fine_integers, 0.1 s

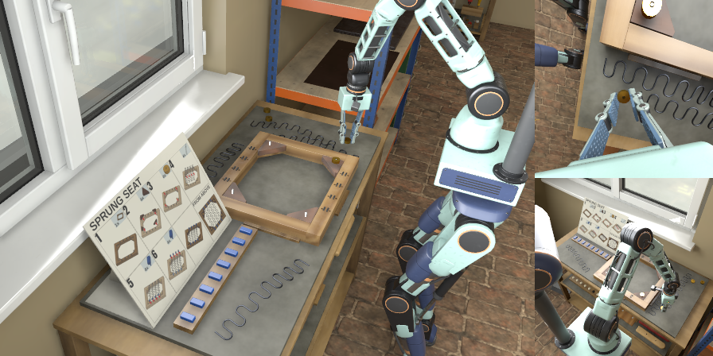R 414 -118 68, 1 0 -100, 86 51 1, 24. Base. Camera 125 1468 1070, 27 -75 -60, -93 -38 5
41364,-11763,6792,15430,27268,26,2424,0,0,0

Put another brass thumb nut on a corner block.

41300,-8322,10192,13416,28442,-34,1861,2,13,0
